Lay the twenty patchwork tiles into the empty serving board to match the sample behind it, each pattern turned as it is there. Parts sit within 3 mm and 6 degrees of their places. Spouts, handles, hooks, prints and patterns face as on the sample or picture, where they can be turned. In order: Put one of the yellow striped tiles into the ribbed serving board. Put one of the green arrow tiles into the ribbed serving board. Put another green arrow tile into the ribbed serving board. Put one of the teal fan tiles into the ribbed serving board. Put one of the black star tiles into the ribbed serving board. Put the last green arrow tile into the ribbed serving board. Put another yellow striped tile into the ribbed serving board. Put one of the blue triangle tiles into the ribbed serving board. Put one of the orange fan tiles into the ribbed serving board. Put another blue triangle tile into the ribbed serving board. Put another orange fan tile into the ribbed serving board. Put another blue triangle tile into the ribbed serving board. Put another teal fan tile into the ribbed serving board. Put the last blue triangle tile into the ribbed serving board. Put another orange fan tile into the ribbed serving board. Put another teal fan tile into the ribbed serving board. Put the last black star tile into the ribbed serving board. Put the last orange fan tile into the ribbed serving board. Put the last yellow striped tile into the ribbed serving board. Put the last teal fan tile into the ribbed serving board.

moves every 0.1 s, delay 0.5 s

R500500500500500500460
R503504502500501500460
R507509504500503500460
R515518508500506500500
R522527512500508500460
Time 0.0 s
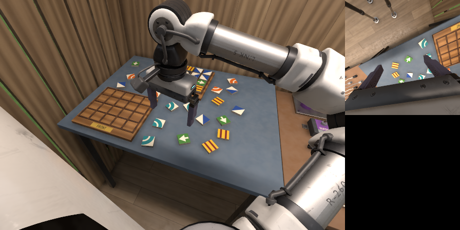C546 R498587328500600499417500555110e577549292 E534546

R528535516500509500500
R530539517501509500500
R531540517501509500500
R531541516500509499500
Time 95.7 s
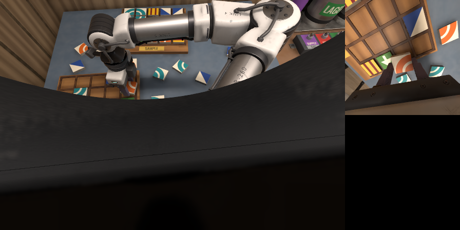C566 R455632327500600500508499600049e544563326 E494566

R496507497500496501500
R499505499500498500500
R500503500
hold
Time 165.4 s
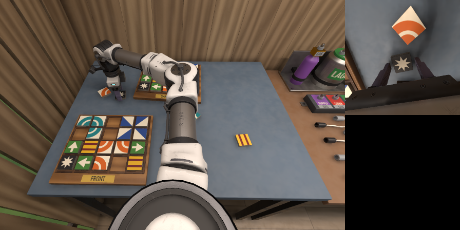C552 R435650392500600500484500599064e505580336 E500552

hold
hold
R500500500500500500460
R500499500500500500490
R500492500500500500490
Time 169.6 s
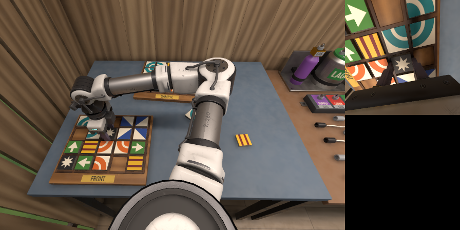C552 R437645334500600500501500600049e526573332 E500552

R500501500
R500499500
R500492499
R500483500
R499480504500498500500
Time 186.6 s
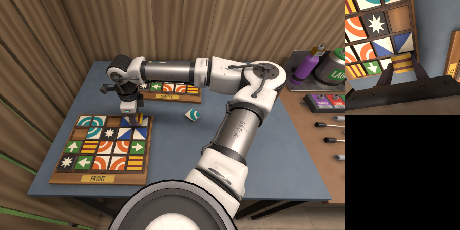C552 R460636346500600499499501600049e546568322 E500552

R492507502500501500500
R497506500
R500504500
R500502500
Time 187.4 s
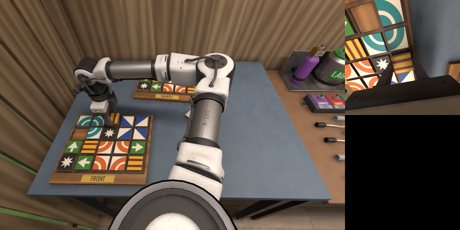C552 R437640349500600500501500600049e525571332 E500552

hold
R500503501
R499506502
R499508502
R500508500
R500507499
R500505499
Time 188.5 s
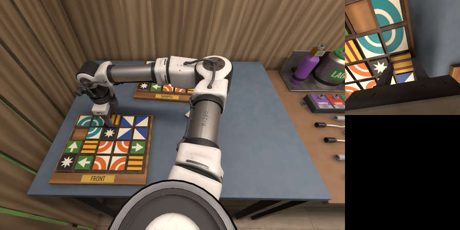C552 R437644349500600500501500600049e525573333 E500552

hold
R500502500500500501510
R500502500500500501503
R500501501
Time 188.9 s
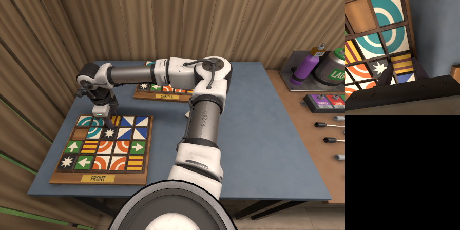C552 R437645349501600500501500600049e524573333 E500552

R500500501501500500500
R500493501
R500483500e503496499
R504478501500499500500e505493498
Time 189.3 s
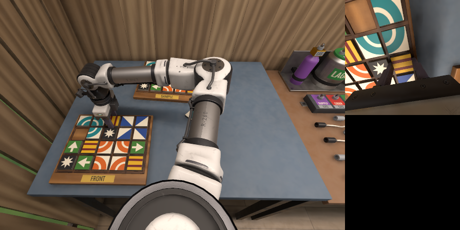C552 R437645349500600499501501600049e525573333 E500552

R510482501500496500500
R520487503500492500500
R530491504500490500500
R540494506500488500500
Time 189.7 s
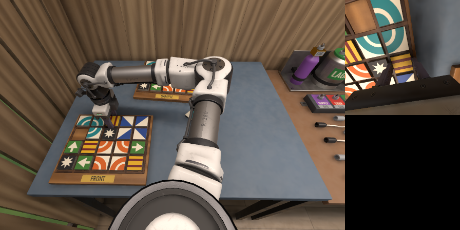C552 R437642349500600500501500600052e525572332 E500552

R548498507500488500500
R553500507500487500500
R555501507499488499500
R555500507499488499500
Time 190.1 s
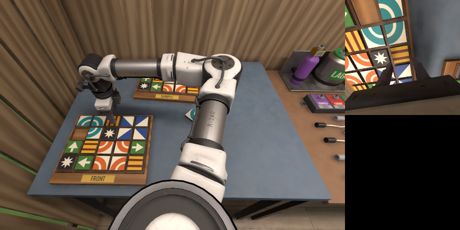C552 R444636350500600500492500600052e532570330 E500552

R554500508500488499500
R554500508500487500500
R555500508500487500500
R555502507500487499500
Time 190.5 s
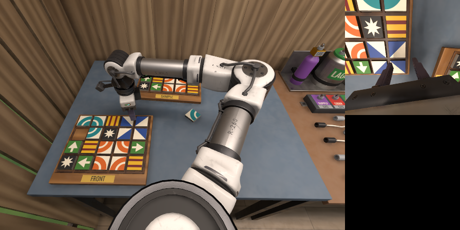C552 R464636353499600500475500597052e549569321 E500552

R554504507500488499500
R553508507500488499500e523507472
R552512507500488500500e520512474
R547516506500487499500
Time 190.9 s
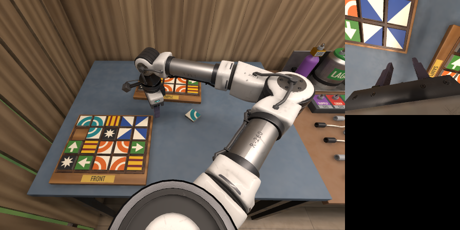C552 R486636356499600500458500591052e563569309 E500552

R539517505500487499500
R529517504500489499500
R519514503500491500500
R510509502500494500500
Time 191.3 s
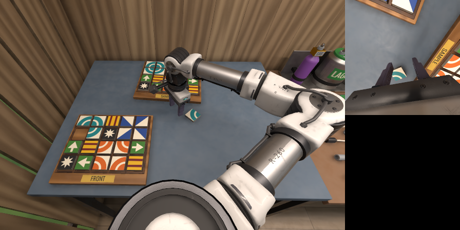C552 R507638359499600500443500582052e573572297 E500552

R504504501
R501501500500499500500
R500501500
hold
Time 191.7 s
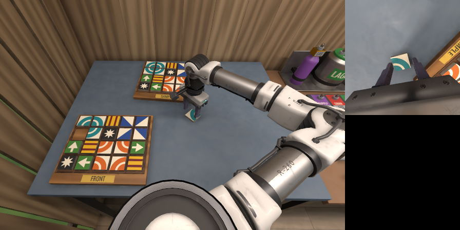C552 R519645361500600500432500574052e576575292 E500552

hold
hold
R499503499500500500512
R498507499
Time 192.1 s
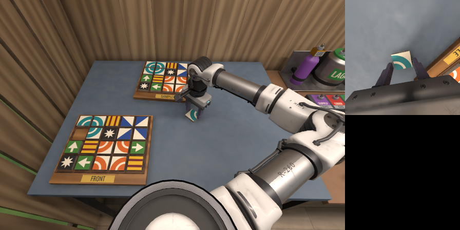C552 R521646361499600500429500570052e577576291 E500552

R498509499
R499507499
R500504500
hold
R500500500
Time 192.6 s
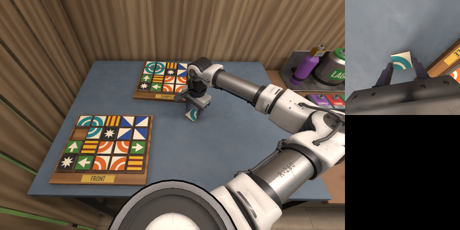C552 R520648361499600500429500570052e577577291 E500552

hold
hold
hold
hold
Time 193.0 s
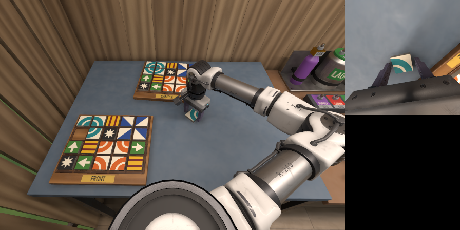C552 R520650361499600500429500570064e577578291 E500552

R500500500500500500460
R500500500500500500460
R500500500500500500460
hold
R500500500500500500460
R500500500500500500490
R500496500500500500490
R500488500500500500490
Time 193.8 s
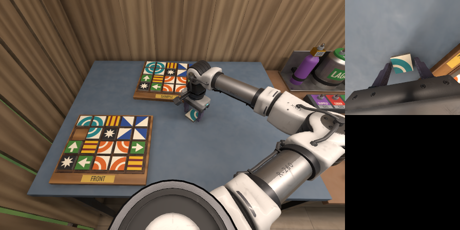C552 R520650361499600500429500570050e577577291 E500552

R496480499500499500500
R489476497500496500500
R478476495500494499500
R467480493500492499500
R456485490500491500500
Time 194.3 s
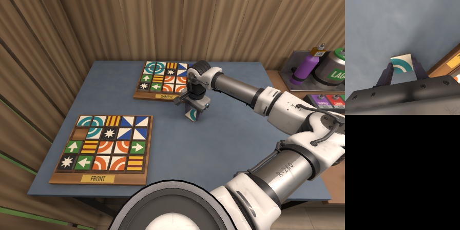C552 R520649361499600500429500570049e577577291 E500552

R448490488499490501500
R442494487499490500500
R440497487500490500500
R440499487500490500500
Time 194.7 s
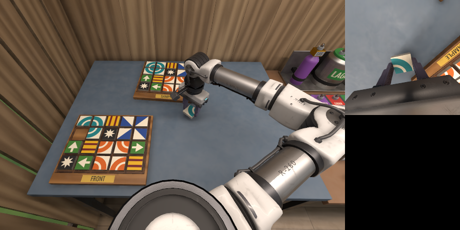C552 R514640359500600500425500566049e575571294 E500552

R440500486500490501500e467504533
R440500486500490501500e463504533
R440500486500490501500e462504531
R441500487500490500500
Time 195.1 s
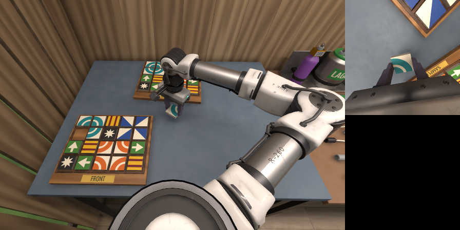C552 R497636355500600500418500557049e569570302 E500552

R441500487500490500500
R440500486500491500500
R440500486500491501500
R441499486500490501500
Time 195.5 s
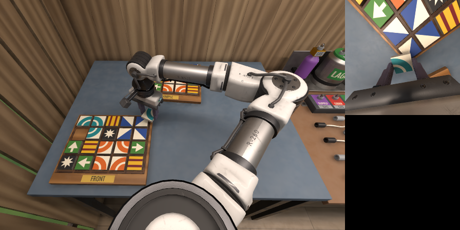C552 R472636350500600500411500545049e556570316 E500552

R441499486500490501500
R442500486500490500500
R445503487500490500500
R453504489501490501500
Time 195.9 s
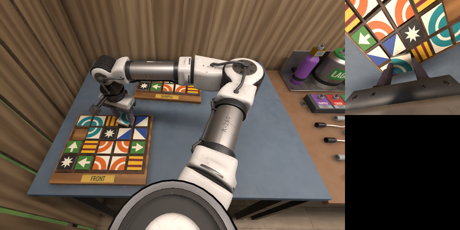C552 R449636344501600500405501532049e537570328 E500552

R463505492501490501500
R474506494500491501500
R483507497500493500500
R491507499500495500500
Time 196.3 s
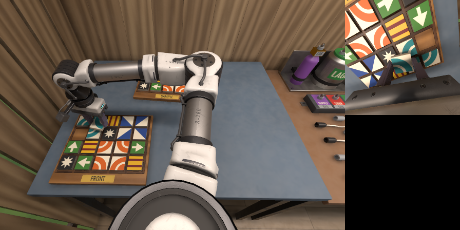C552 R422636338501600499402501517049e509571336 E500552

R497506500
R500504500
R500502500
R500501500
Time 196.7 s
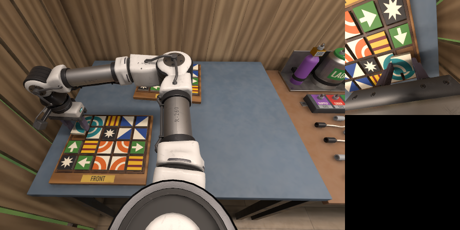C552 R409638335500600500400500505049e499572336 E500552

hold
hold
hold
R499500498
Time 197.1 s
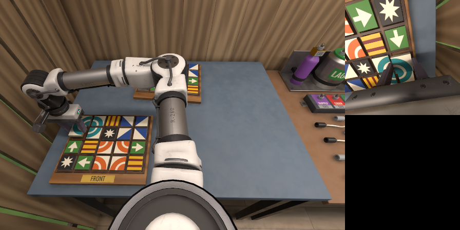C552 R407640335500600500400500501049e497573336 E500552

R498502497
R498503498
R499504500
R500505500
R501507500
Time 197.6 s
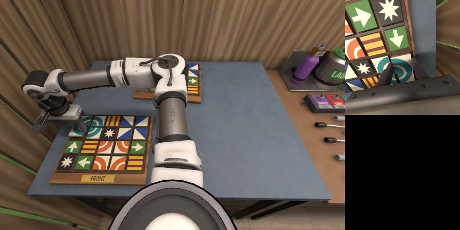C552 R407641335500600500400500501049e497574336 E500552

R501507500
R501506500
R501504500
R501504500
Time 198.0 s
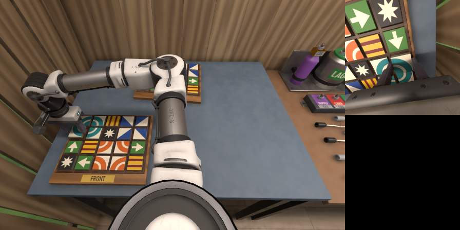C552 R406642334500600500400500501049e496574336 E500552

R500503500500501500500
R500501500
hold
hold
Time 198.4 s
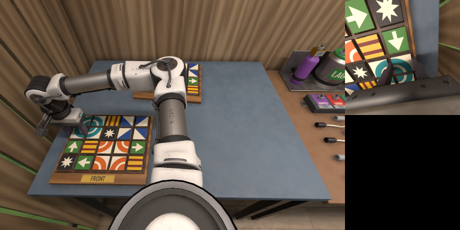C552 R407645334500600500400500501049e497575336 E500552

R500501500500500500510
R500501500500500500503
R499500500
R501499500
R502494500
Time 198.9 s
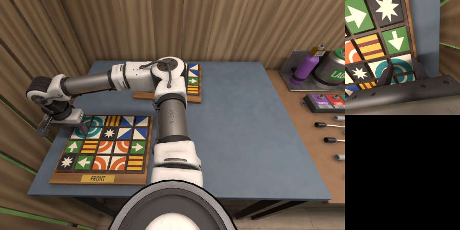C552 R407645334500600500400500502049e497576337 E500552

R500488500
R499484500e501497500
R500482500e501496500
R500486500e501495500
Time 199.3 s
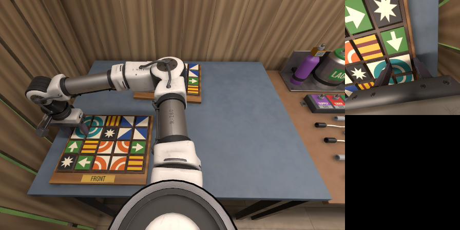C552 R407645334500600500400500502052e497576336 E500552

R500493500
R500498500
hold
hold
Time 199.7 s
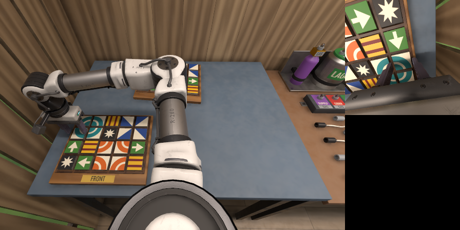C552 R407640334500600500400500502052e497575336 E500552

R500489500500500500528
R500477499
R500461499
R500454499
R500456500
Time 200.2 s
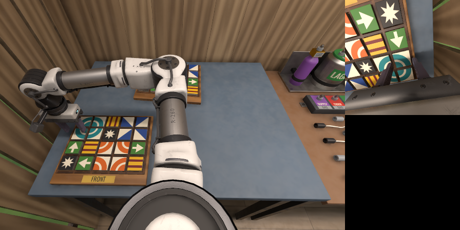C552 R407639334500600500400500502052e497574336 E500552

R500466500
R500481500
hold
hold
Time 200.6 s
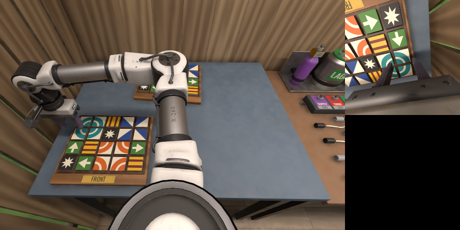C552 R407628334500600500400500502063e497567336 E500552

hold
hold
hold
hold
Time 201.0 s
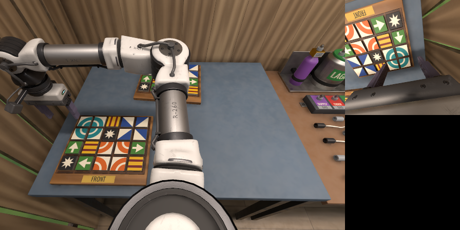C552 R407616334500600500400500502080e497563335 E500552

hold
hold
hold
hold
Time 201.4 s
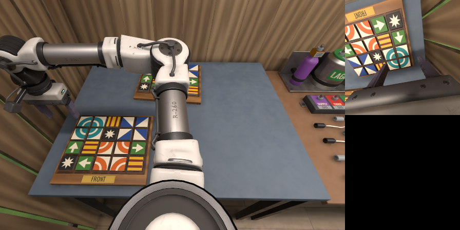C552 R407616334500600500400500502080e497563335 E500552

hold
hold
hold
hold
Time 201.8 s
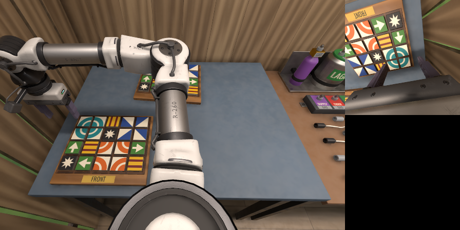C552 R407616334500600500400500502080e497563335 E500552

done
